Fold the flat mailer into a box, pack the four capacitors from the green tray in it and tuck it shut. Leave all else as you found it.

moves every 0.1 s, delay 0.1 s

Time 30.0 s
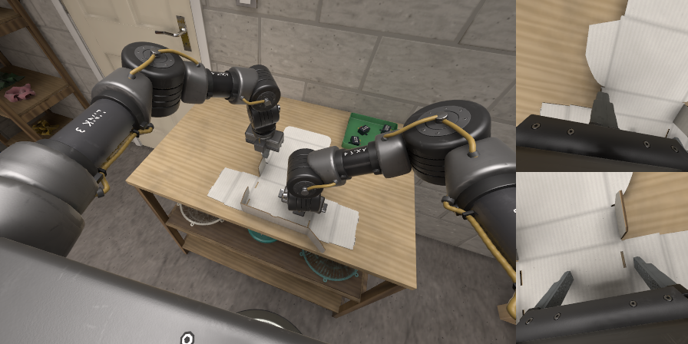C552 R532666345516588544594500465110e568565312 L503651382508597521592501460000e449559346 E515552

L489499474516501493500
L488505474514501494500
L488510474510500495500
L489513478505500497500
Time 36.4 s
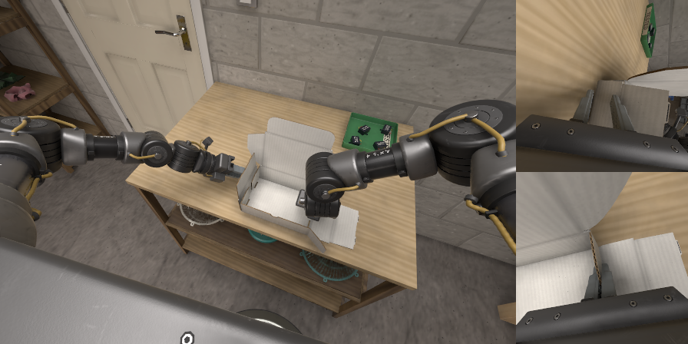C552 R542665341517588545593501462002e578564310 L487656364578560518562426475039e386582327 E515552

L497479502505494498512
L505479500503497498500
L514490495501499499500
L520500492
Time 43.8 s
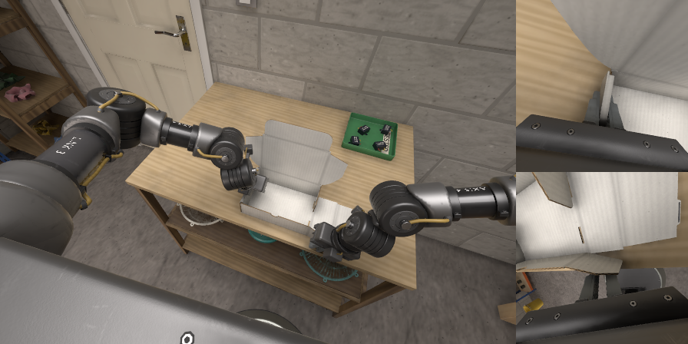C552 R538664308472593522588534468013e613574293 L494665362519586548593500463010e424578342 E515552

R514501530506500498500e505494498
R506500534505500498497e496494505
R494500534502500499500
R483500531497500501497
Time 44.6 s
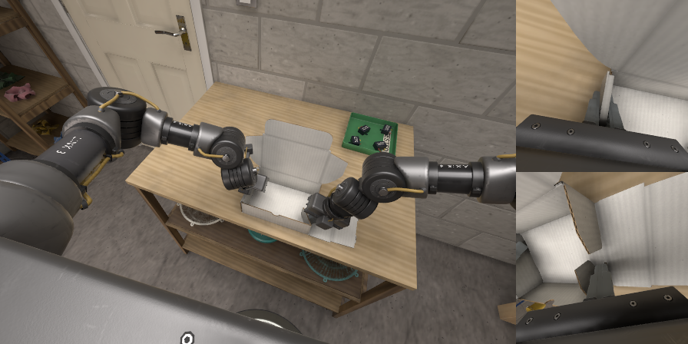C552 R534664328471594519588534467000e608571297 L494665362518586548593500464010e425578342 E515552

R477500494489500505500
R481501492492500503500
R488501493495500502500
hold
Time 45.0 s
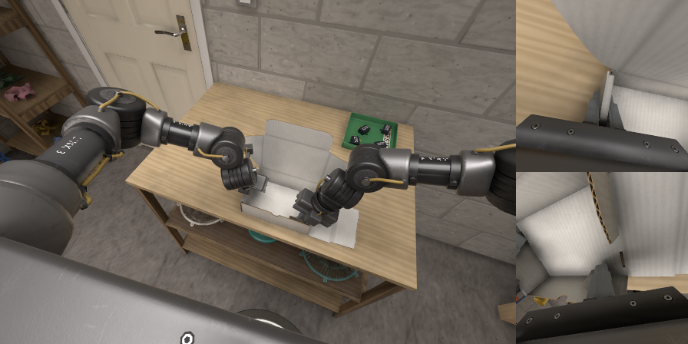C552 R526664326466594506586534462000e601572301 L494665362519586548593500464010e425578342 E515552

hold
R502500501501500500500
R510498508507500497500
R520496514512500495500
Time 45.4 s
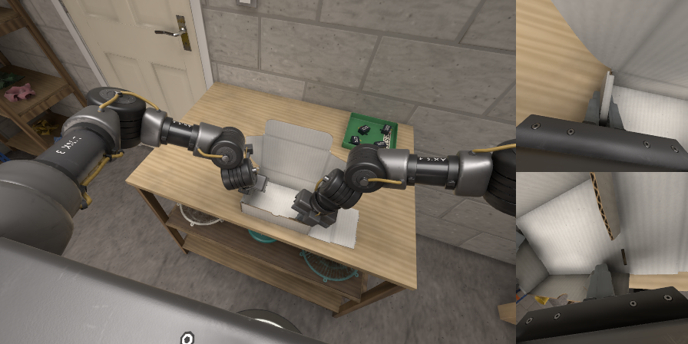C552 R525664326465594506586534462000e601573301 L494665362519586548593500464010e425578342 E515552

R527497511516500494500e516492493
R529499502516500494500
R528500492515500494500
R524500488512500495500
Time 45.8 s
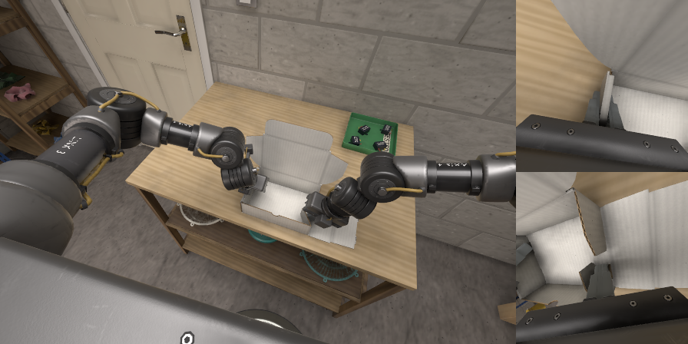C552 R536663329473593526589534469000e607570298 L494665362519586548593500464010e425578342 E515552

R515501490507500497500
hold
R501501500
hold
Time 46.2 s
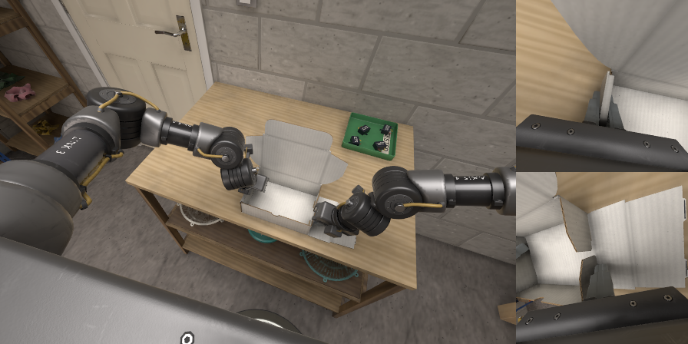C552 R541663325477591534590534472000e613571294 L494665363519586548593500464010e425578342 E515552

R500500500
hold
hold
R500499499
hold
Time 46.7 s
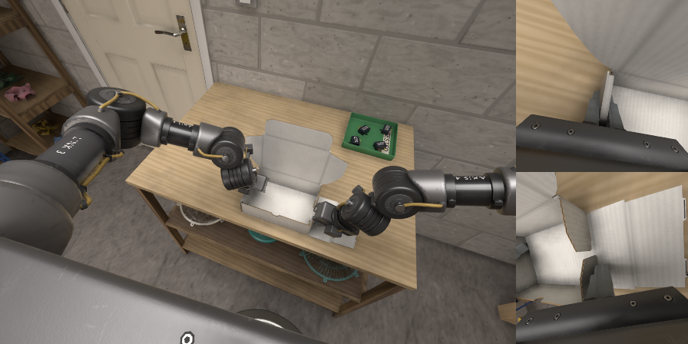C552 R541663325477591534590534472000e613571294 L494665362519586548593500464010e425578342 E515552

hold
hold
R510496501502500506500 L499503501502500499490
R522491502504501512500
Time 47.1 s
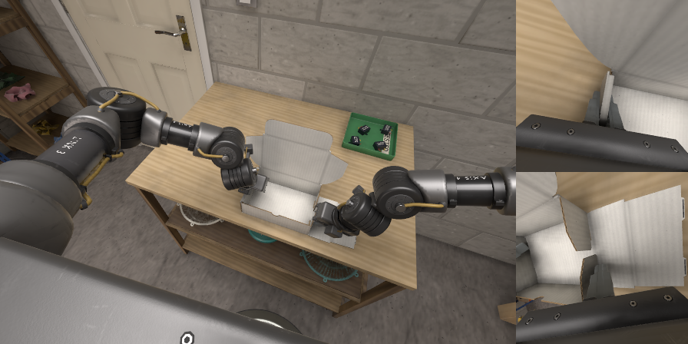C552 R541663325476591534590534472000e614571294 L494665362519586548593500464010e425578342 E515552

R539486502505502516500
R547483502506502517500
R552482504506502517500e551495436
R553483505505502516500 L499503500502500498500
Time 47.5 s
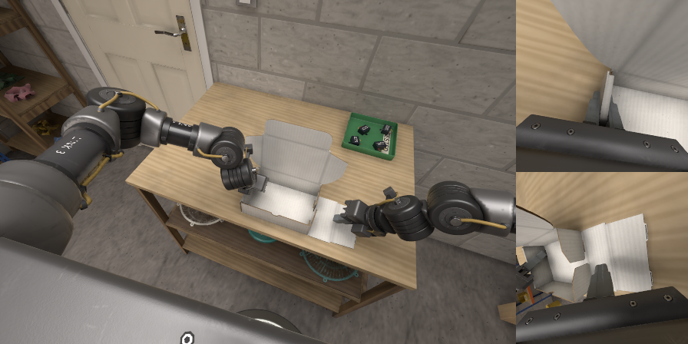C552 R556657326459581541580554473000e633572276 L494665363519586548593500464009e424578342 E515552

R553486507505502516500 L499504501499500493500
R549493506505502516500 L498504501497500487500
R530513505504502512500 L498503501496500483500
R508530505502501507500 L497503501496500483500
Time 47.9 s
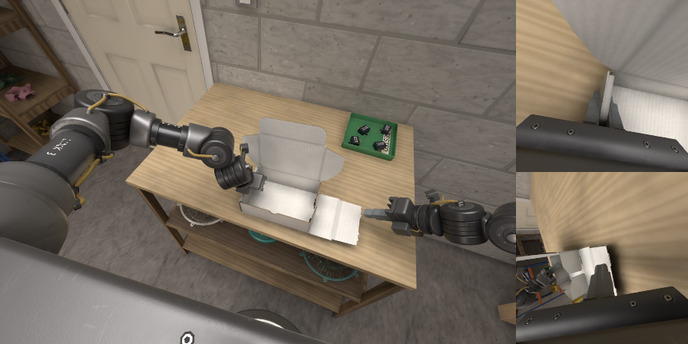C552 R577653328444568547566571476000e646571254 L494665363527585544593489464009e418579342 E515552

R480529510501500503500 L498503501498500488500
R462515516e482517528
R457503517 L500503501503500502500
R465501514 L500504501505500507500
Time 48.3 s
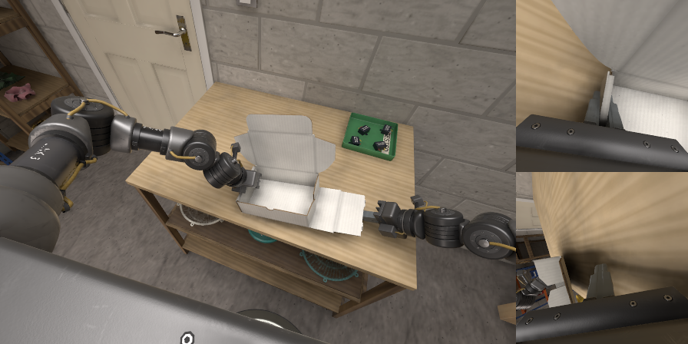C552 R568662332441564548562575477000e642579257 L494665363538583541591476465009e409580338 E515552

R477500508 L500504501506501510500
R485499505 L501504501507501511500
R488494505501501500500 L501504500507500511500
R486491506501502499500 L501504500506501510500
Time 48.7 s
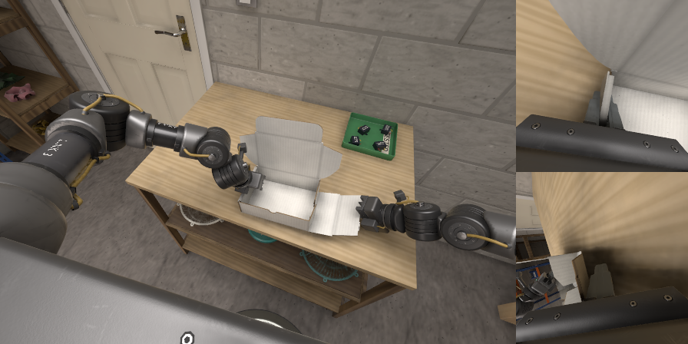C552 R560662336441565549562575476000e638581264 L494665363525585545593491464009e416579341 E515552

R483486507503504498500 L501504501505500506500
R481485508505506498514
R481489508508509497500 L500504501
R482495507509510497534 L500504501502500499500
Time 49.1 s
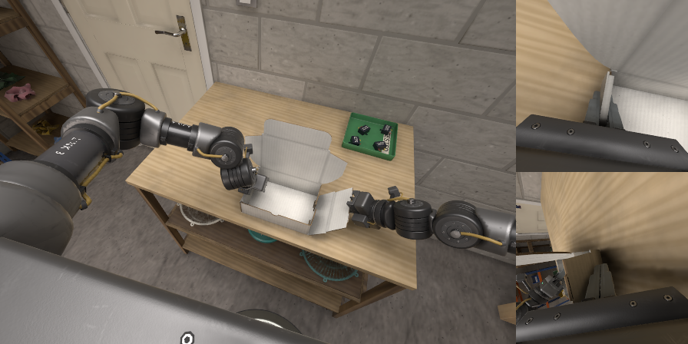C552 R553657338446563555562574476007e636582267 L494665363519586548593500463009e424579342 E515552

R488501505509510497500
R494502503508509497529
R501491500506508497500e499507496
R502477499505506499511e504496497
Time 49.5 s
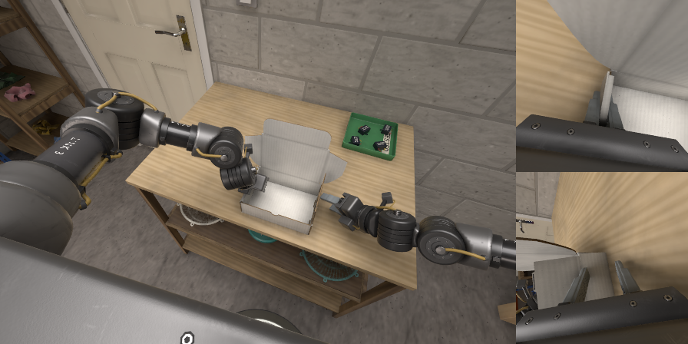C552 R550657339458559569563574476054e633589266 L494665363520586547593499463009e424579342 E515552

R494477503504503500500e500494504 Le507500501
R486490505
R480499508
R478501509499500499495
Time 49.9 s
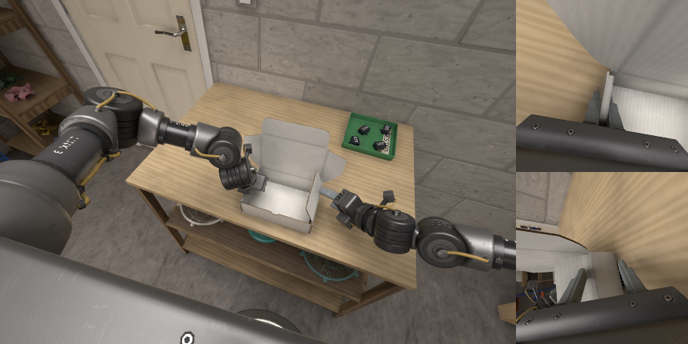C552 R547650340462556573563574476057e632588267 L494665363521586547593497464009e423578342 E515552

R478504508497500493500
R481507507494499486489
R487508505493499482500
R494509503492499481496
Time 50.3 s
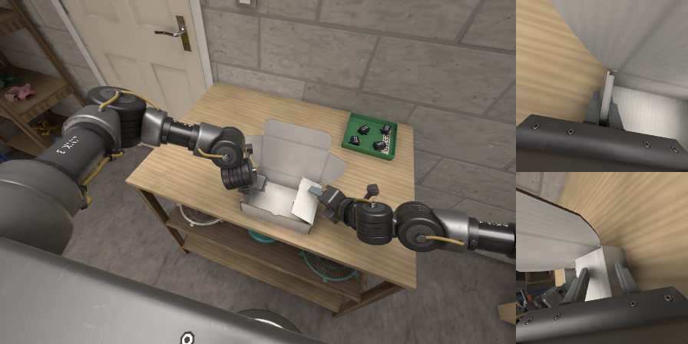C552 R540652343468563571571565473047e625588277 L494665363518586548593500464009e425578343 E515552

R497511501492500481500
R498512501492500481500
R499515501492500481500e456489535
R500516502492499481500e454491532
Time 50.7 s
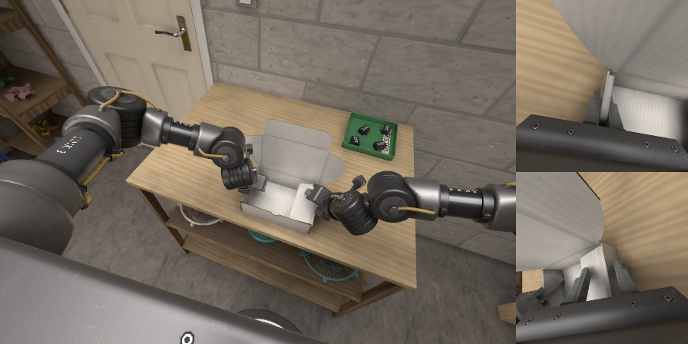C552 R539655343487576564585542468043e614582290 L494665363518586548593500464009e425578343 E515552

R500519502490499481500e451496528
R501521502488499482497
R501521501487500482500e450497521
R502520500488500483500e449490520
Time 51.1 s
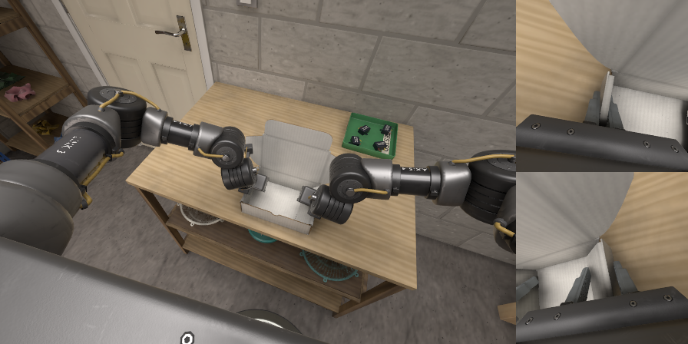C552 R539661344506584553592516465040e596580301 L494665363518586548593500464009e425578343 E515552

R501514500492501488500e463488515
R503507501497501495460e483491507
R505500499500500499500e499494502
R506497499502499500500
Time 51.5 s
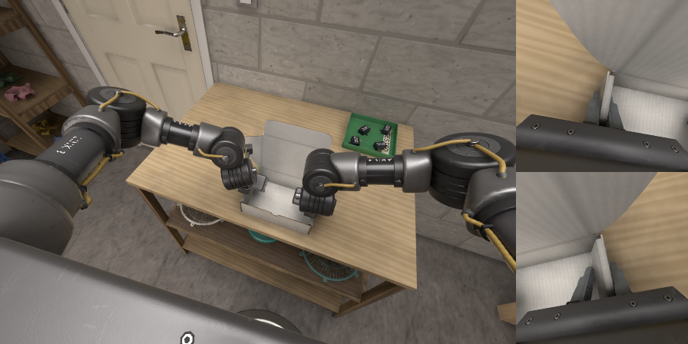C552 R540665343517587545593500464028e582576307 L494665363518586548593500464009e425578343 E515552

R507496499
R507496499e501493501
Re496493502
hold
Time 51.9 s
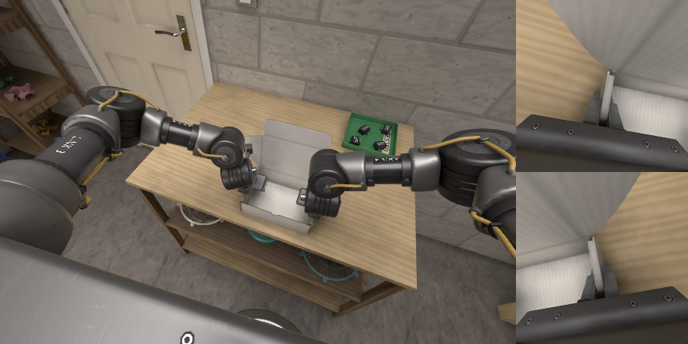C552 R543664342518587545593500464009e584574307 L494664363519586548593500464009e425578342 E515552

hold
R501499501
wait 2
R501501502506500499507
R501504502510500497500
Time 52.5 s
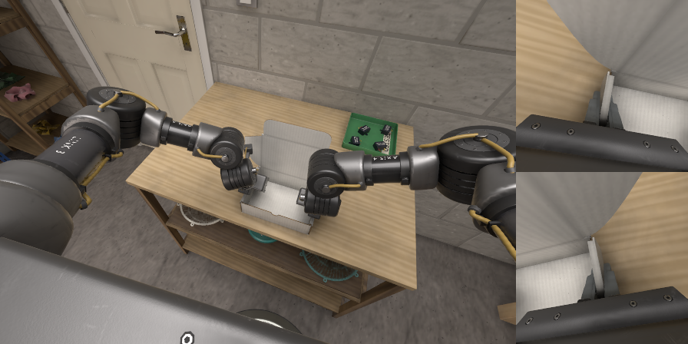C552 R543664342518587545593499464009e583573307 L495665363519585548593500464009e425578342 E515552

R501506503510500497500
R501508502506500498507
R500511501
R501512501
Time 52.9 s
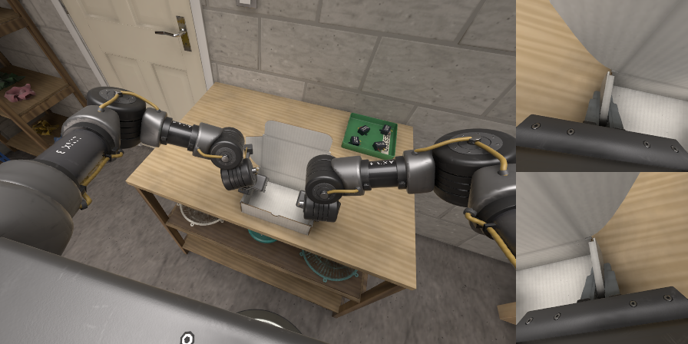C552 R543665343519584551593500464009e582574307 L494665363519586548593500464009e425578343 E515552

R501513501
hold
hold
hold
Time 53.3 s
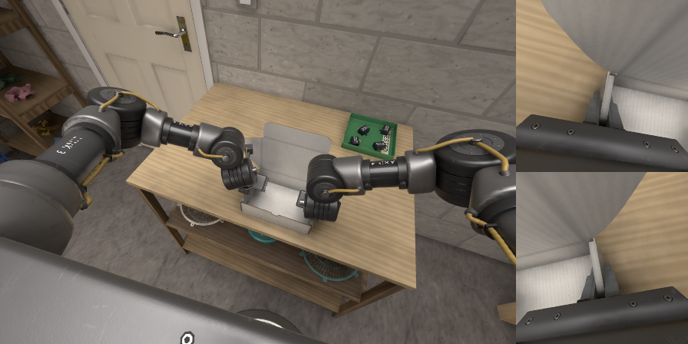C552 R543665343519584550593501464009e583574308 L495665363519586548593500464009e425578343 E515552

hold
hold
R501506501504500498500 L500500501
R500500501503500499500 L500497501501500500500
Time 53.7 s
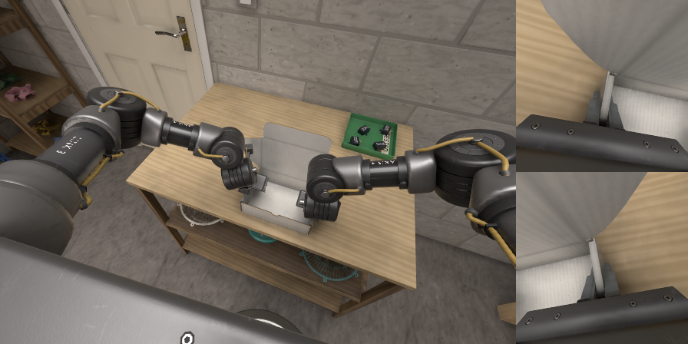C552 R543665343519584550593501464009e583574308 L495665363519586548593500464009e425578343 E515552

R500495501502500499500e496494503 L500493502
R502490501501500500500e498485504 L502491502500500500500
R510488498e505480503 L510491498
R521490496500500500500e517484498 L521492495498500501500
